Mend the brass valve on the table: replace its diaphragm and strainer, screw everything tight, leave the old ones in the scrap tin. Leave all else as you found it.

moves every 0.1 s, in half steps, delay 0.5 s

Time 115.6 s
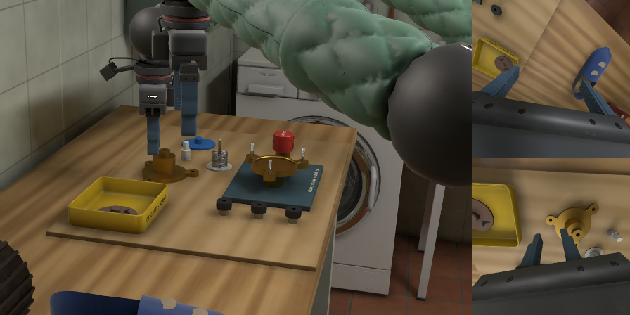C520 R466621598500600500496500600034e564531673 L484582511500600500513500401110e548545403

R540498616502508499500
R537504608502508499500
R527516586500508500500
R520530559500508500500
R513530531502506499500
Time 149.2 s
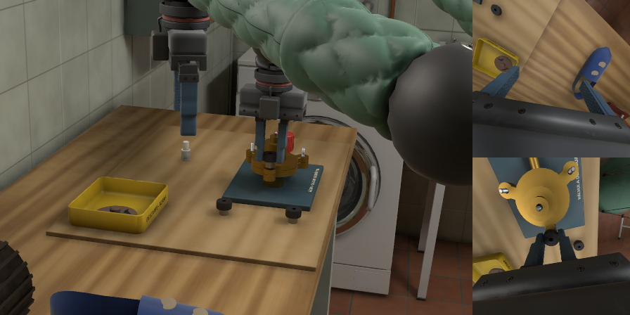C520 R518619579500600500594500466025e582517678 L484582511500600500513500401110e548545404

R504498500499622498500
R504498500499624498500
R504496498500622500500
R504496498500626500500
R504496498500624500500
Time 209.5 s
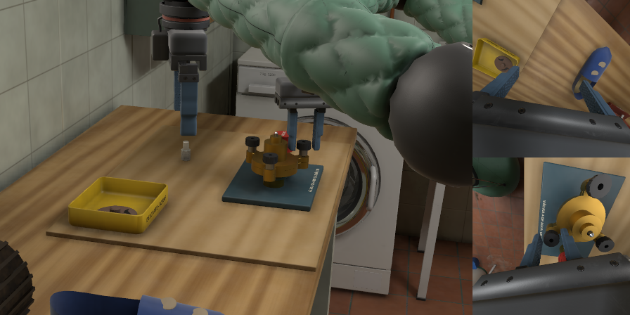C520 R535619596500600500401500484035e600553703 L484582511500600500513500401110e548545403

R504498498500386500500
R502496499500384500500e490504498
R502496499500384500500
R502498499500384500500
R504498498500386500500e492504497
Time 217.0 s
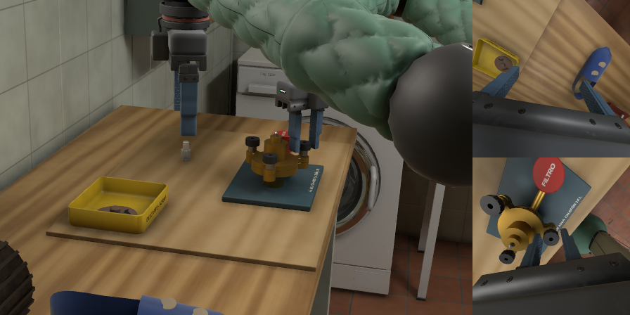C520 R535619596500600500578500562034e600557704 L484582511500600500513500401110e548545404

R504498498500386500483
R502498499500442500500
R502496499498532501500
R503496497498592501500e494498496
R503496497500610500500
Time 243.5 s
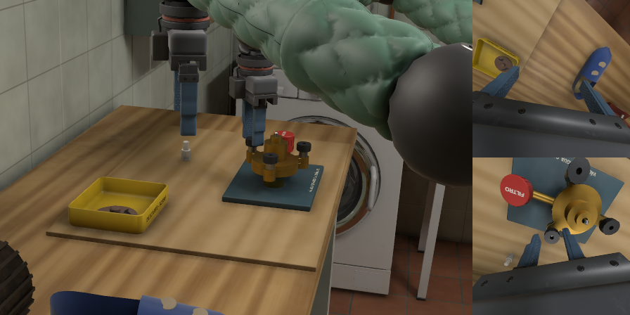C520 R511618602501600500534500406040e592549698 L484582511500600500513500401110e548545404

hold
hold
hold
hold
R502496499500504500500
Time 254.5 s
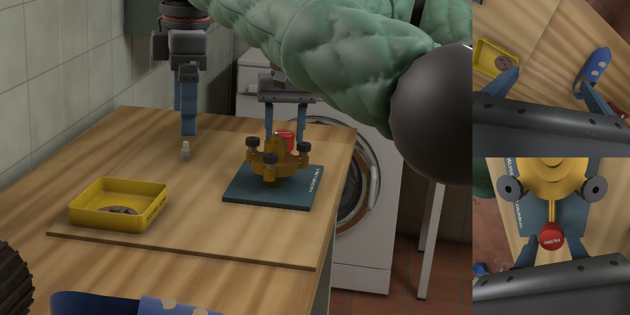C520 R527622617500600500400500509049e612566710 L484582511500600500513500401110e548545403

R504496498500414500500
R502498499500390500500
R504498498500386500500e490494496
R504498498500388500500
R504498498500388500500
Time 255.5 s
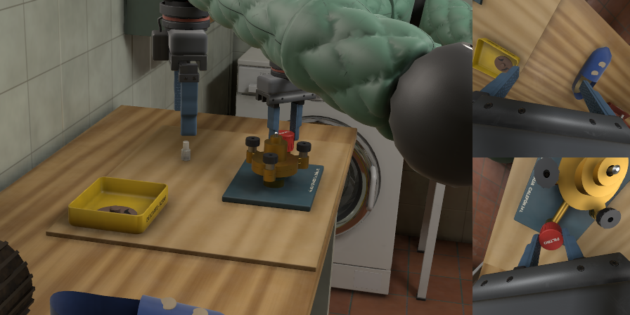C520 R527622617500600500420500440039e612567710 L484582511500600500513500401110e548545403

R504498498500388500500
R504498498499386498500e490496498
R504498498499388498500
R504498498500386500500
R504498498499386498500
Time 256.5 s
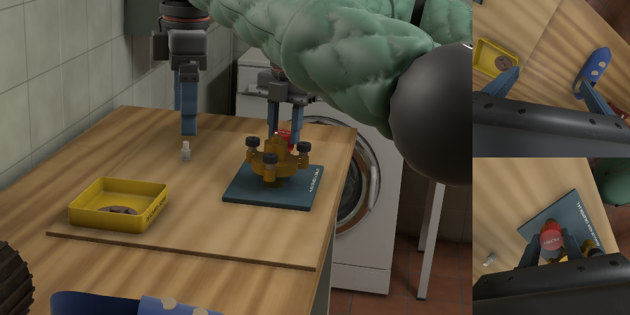C520 R527622617499600500589501453039e613567710 L484582511500600500513500401110e548545404

R502498499502386499500
R502498499502388499500e490492498
R502498499502388499500
R502498499502392499510
R502498499502458499500
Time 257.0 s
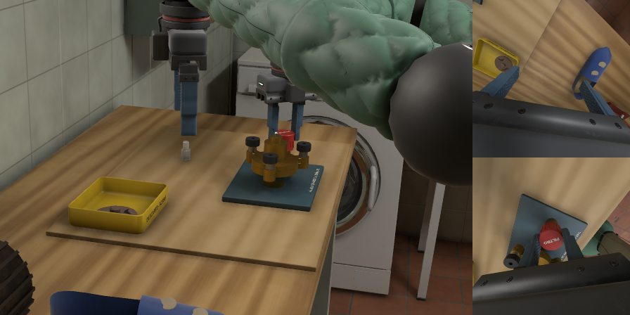C520 R527622617500600500591500541039e612568710 L484582511500600500513500401110e548545404

R502498499502544499500e490492498
R504496498500598500500
R504496498500610500500
R504496498501614502500e489492494
R502496499503614501500
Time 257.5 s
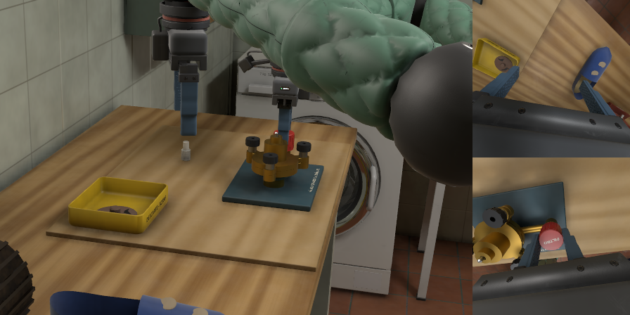C520 R527622617500600500505500600043e612568710 L484582511500600500513500401110e548545404

R502496499500614500500
R501496497500616500500
R503496497500616500500e490496498
R504496498500612500500
R504498498500612500500
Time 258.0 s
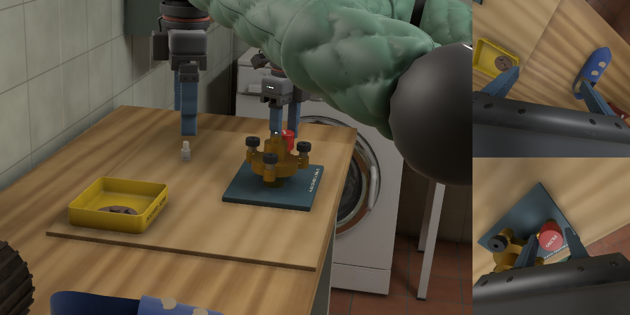C520 R527622617500600500568500573049e612568710 L484582511500600500513500401110e548545403

R502496499500614500500
R502496499500614500500
R502496499501614502500
R503496497501614502500e490494496
R503496497500614500500
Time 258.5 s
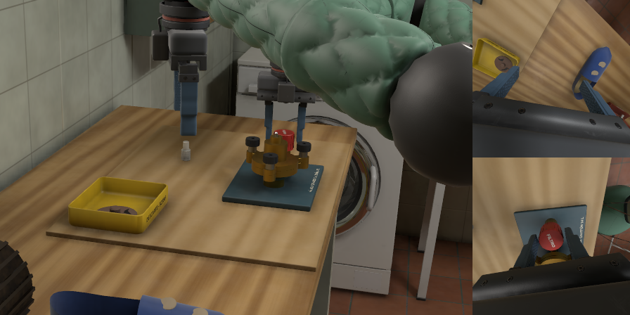C520 R527622617500600500598500481049e612568710 L484582511500600500513500401110e548545403

R504498498500612500500
R502496499500616500500
R502496499500616500500e493496499
R502496499500612500500
R504498498500612500500
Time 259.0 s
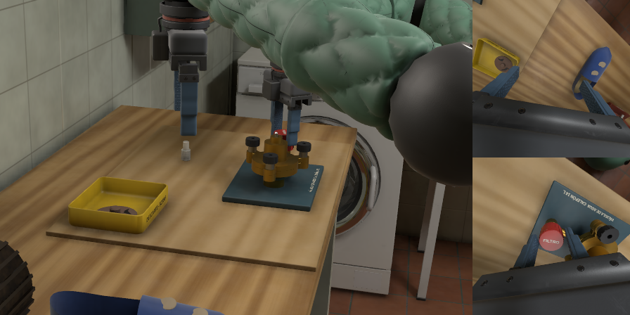C520 R527622617500600500536501407049e612567710 L484582511500600500513500401110e548545403

R504496498501612502500
R504496498501612502500
R501496497500612500500e490490496
R501496497500612500483
R502498499500560500500
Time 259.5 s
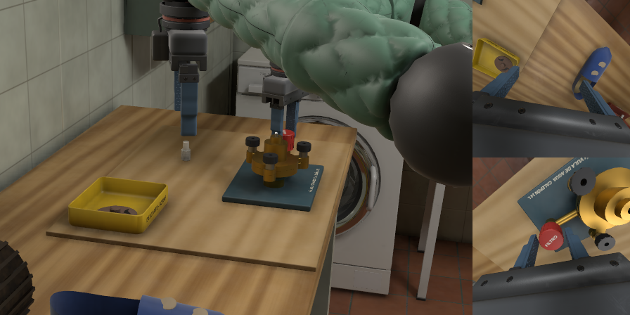C520 R527622617500600500440500420049e612567710 L484582511500600500513500401110e548545403

R504496498500470500500
R504496498500408500500
R504496498500388500500e490494496
R502496499500386500500
R504496498500388500500
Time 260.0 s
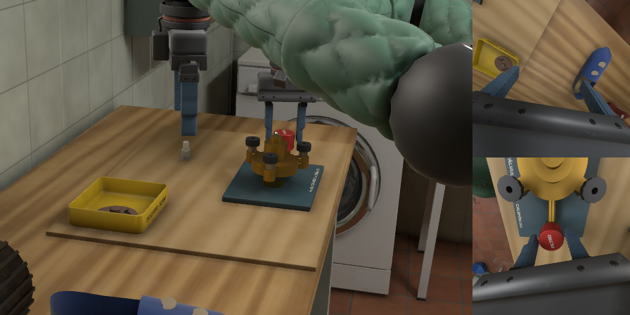C520 R527622617500600500400500508049e612566710 L484582511500600500513500401110e548545403

R504496498500386500500e490498496
R504496498500388500500
R504496498500384500490
R504496498500384500500
R504496498500386500500
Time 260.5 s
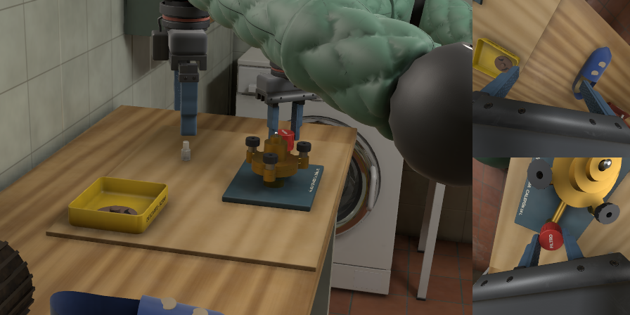C520 R527622617500600500415500447039e612566710 L484582511500600500513500401110e548545403

R504496498499386498500e490492496
R504496498499388498500
R504496498500386500500
R504496498500386500500e490496496
R504496498502386499500
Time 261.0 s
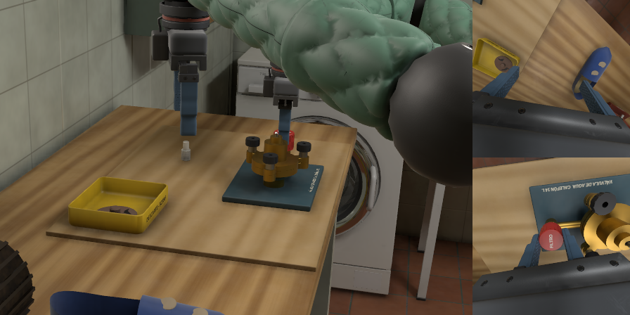C520 R527622617500600500500500400039e613567710 L484582511500600500513500401110e548545403

R504496498499386498500
R504496498499386498500
R504496498502386499500e487494495
R504496498502386499500
R504496498499384498500
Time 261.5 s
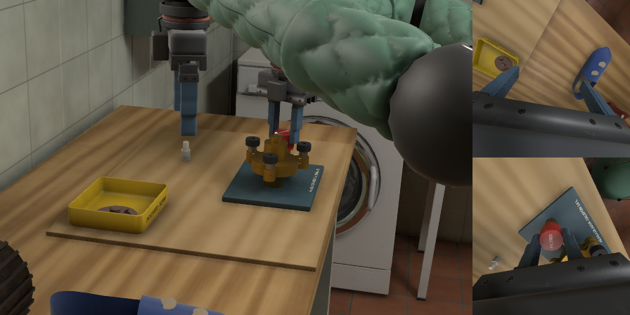C520 R527621617500600500584500446039e613567710 L484582511500600500513500401110e548545404

R504496498500384500500
R504496498502386499500
R504496498502386499500e487492495
R504496498500388500500
R504496498502408499500
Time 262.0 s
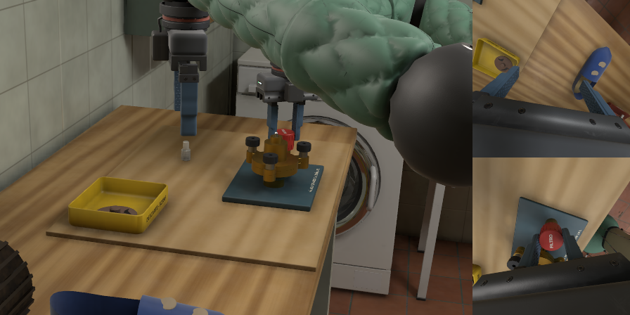C520 R527621617500600500591500542039e612568710 L484582511500600500513500401110e548545403

R504496498502448499500
hold
hold
hold
R504496498502546499511
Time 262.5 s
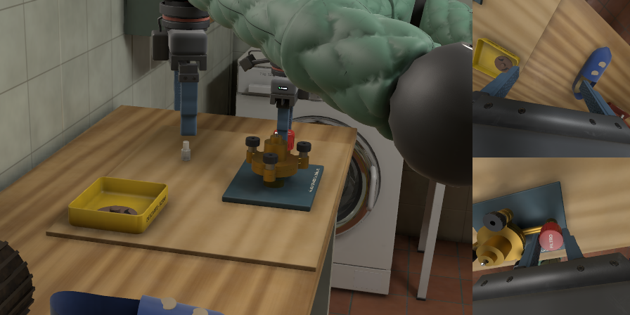C520 R527621617500600500512500599039e613568710 L484582511500600500513500401110e548545403

R504496498500590500500e490496496
R504496498500614500500
R502498499500616500500
R502496499502614499500
R502496499502612499500
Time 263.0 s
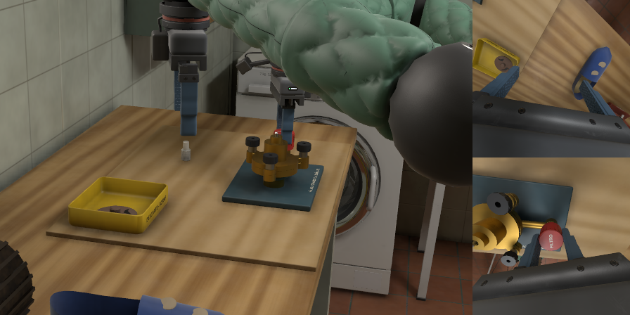C520 R527621617500600500489500599039e612568710 L484582511500600500513500401110e548545403

R501496497500614500500e490496498
R501496497500614500500
R504498498500614500500
R504496498501612502500
R504496498501614502500
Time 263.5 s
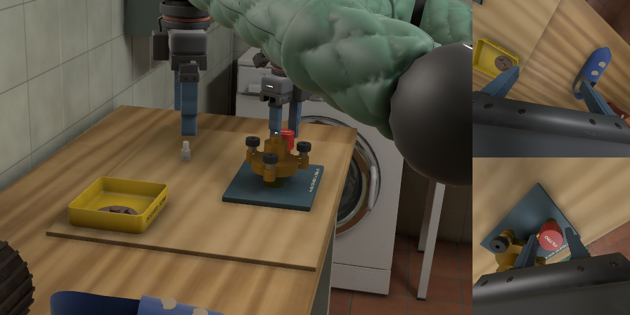C520 R527621617500600500564500577050e612568710 L484582511500600500513500401110e548545403

R502496499500614500500
R502496499500616500500e490494496
R502498499500614500500
R504498498500612500500
R503496497500614500500
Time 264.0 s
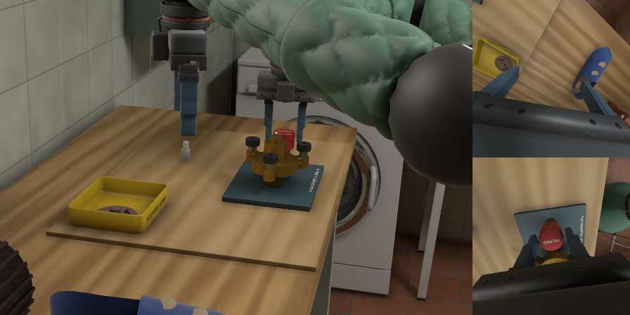C520 R527621617500600500597500477050e612567710 L484582511500600500513500401110e548545404

R503496497500612500500e490492496
R502496499501612502500
R502496499501614502500
R502496499500614500500
R504496498500612500500e490492496
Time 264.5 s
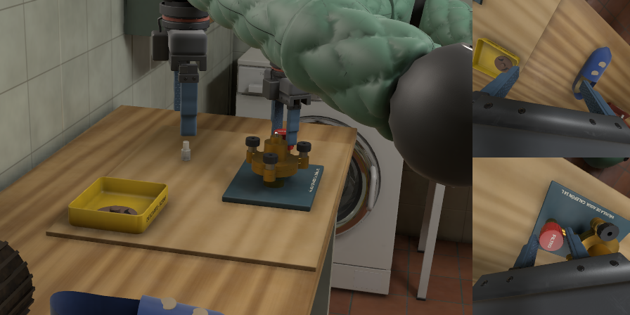C520 R527621617500600500532500405050e612567710 L484582511500600500513500401110e548545404

R504496498500614500500
R504498498500616500500
R502496499501614502500
R501496497501608502482e492490497
R503496497500540500500
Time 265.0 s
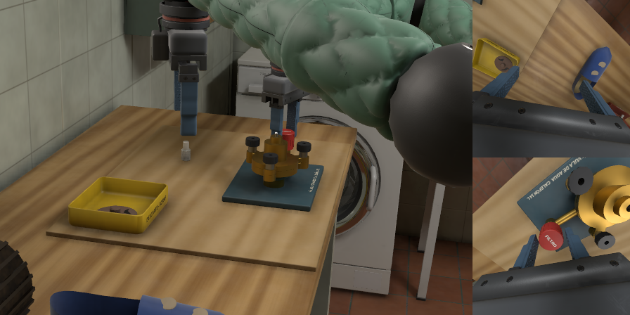C520 R527621617500600500437500422050e612566710 L484582511500600500513500401110e548545404

R504496498500456500500
R502496499500402500500
R502496499500386500500e490494496
R502496499500386500500
R502496499500386500490
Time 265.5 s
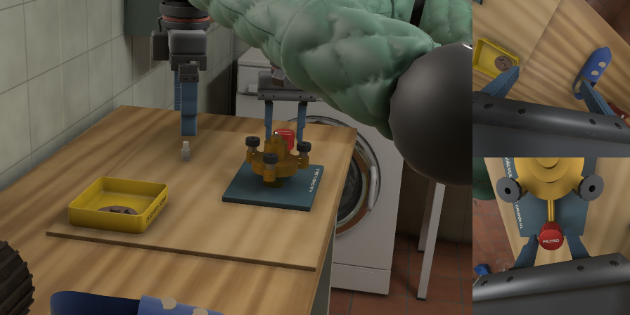C520 R527621617500600500401500511050e612566710 L484582511500600500513500401110e548545403

R502496499500388500500e490496496
R502496499500388500500
R502496499500388500500
R502496499500384500500
R502496499500386500500e490496496
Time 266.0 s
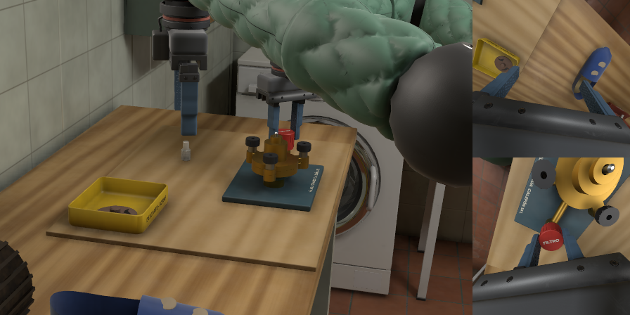C520 R527621617500600500418500443039e612566710 L484582511500600500513500401110e548545404

R502496499500386500500
R501496497500386500500
R501496497502384499500
R501496497500386500500e490494496
R501496497500384500500
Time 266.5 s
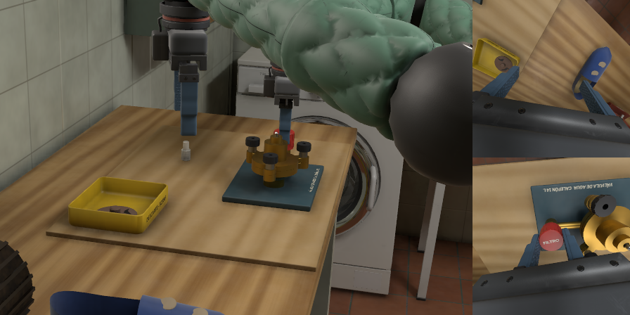C520 R527621617500600500503500400039e613567710 L484582511500600500513500401110e548545404

R504496498500386500500
R504496498500388500500
R503496497500388500500e490494496
R503494497500388500500
R503494497500384500500
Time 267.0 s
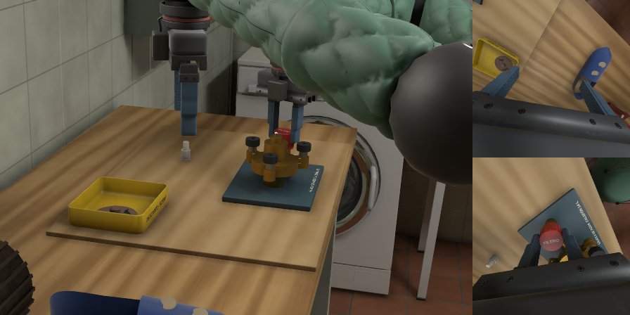C520 R527621617500600500587500450039e612567710 L484582511500600500513500401110e548545404

R503492497502386499500e488494496
R504492498500386500500
R504490498500388500500
R504490498502388499500
R504490498502412499500
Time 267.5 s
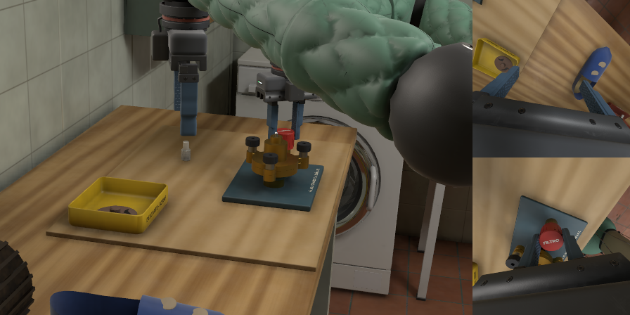C520 R527621617500600500588500547039e612568710 L484582511500600500513500401110e548545403

R504492498500458500500
hold
hold
R502494499
R502482499
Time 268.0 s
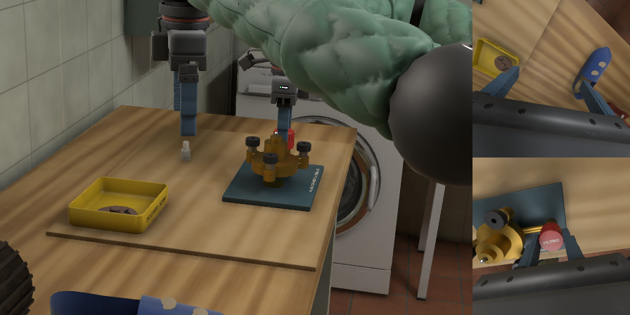C520 R527621617500600500507500600039e612568710 L484582511500600500513500401110e548545403

R501466497
R499452498
R491450499
R468466507e473472487
R442490511e460466482
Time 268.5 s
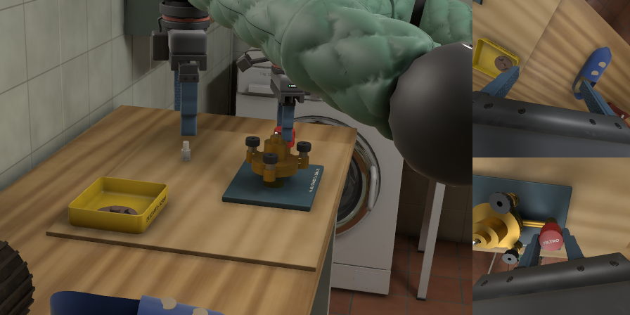C520 R527620617500600500489500599039e612568710 L484582511500600500513500401110e548545403

R410526518e444458474
R393552523e432458468
R399570523
R417576519
R449568513
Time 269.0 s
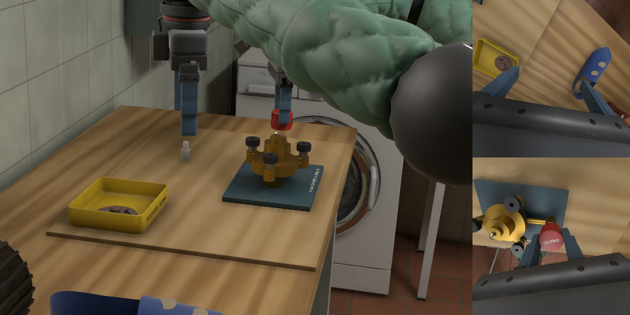C520 R524611617500600500489500599039e611564709 L484582511500600500513500401110e548545403

R474556506
R494538500
R501522497500500500517
hold
R502502499
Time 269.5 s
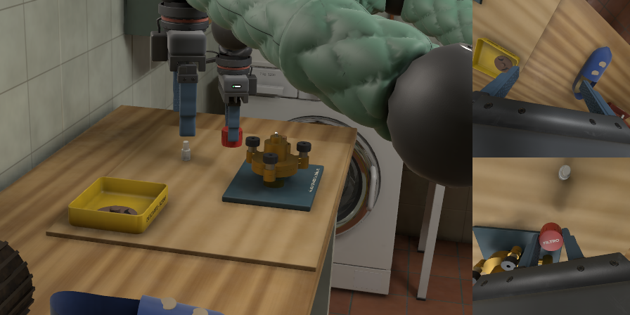C520 R502623622501600500489500599039e597555702 L483582511500600500513500401110e548545404

hold
R502496499
hold
hold
hold
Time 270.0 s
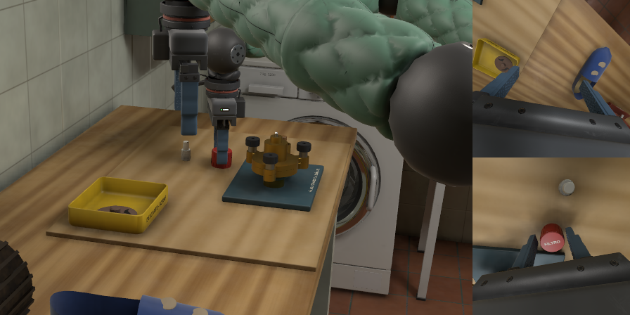C520 R496634623501600500489500599056e594555701 L484582511500600500513500401110e548545403

R504480498
R504460498
R511436495e502492499
R526418494500500500474e510494502
R553410487e524498510
R578416480e535506516
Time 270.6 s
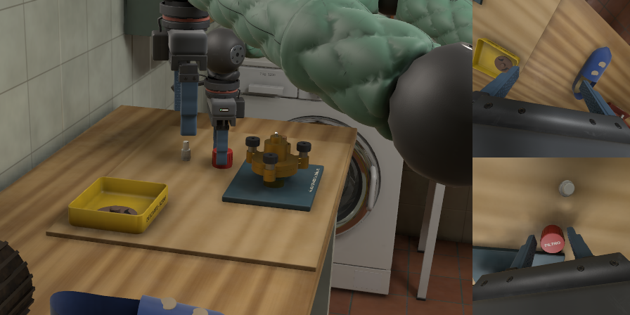C520 R496634624501600500489500599056e594556701 L484582511500600500513500401110e548545403

R605440476e544524523
R615468474e544536523
R601490477e536536518
R577504481e522530510
R545512488
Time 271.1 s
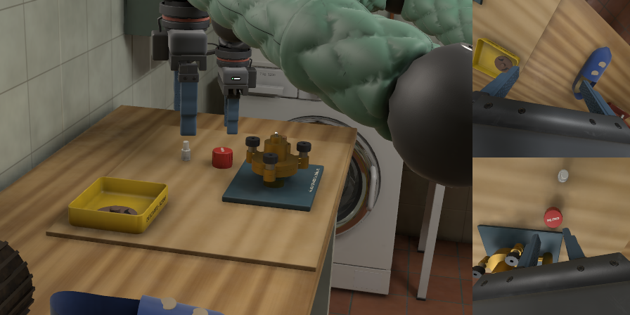C520 R503617622500600500489500599032e599555703 L484582511500600500513500401110e548545403

R519514494
R506510498
hold
hold
hold
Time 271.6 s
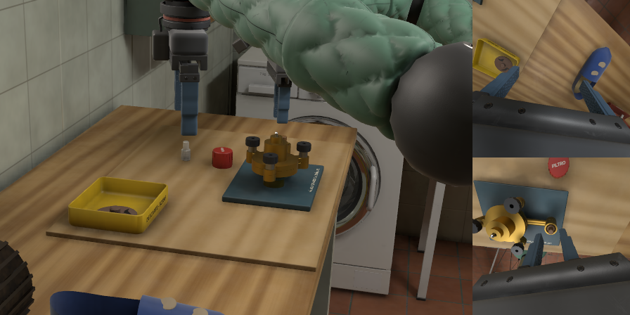C520 R526612617500600500489500599030e611565709 L484582511500600500513500401110e548545403

R504518498
R504540498501500502500
R502542499
R502526499500500500479
hold
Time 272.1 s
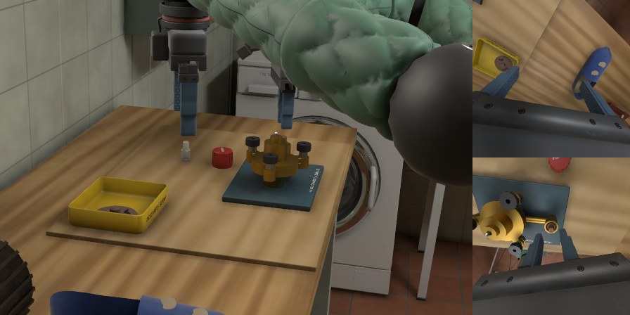C520 R527614617500600500489500599030e612566710 L484582511500600500513500401110e548545403

R504500498
hold
R501494497
R501480497500500500497
R501464497
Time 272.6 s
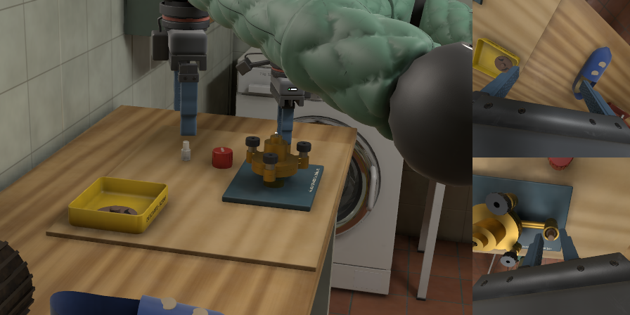C520 R527622617500600500489500599022e612568710 L484582511500600500513500401110e548545404

R501448497
R498440494
R480432482
R458434468e444426469
R429450449e416406450
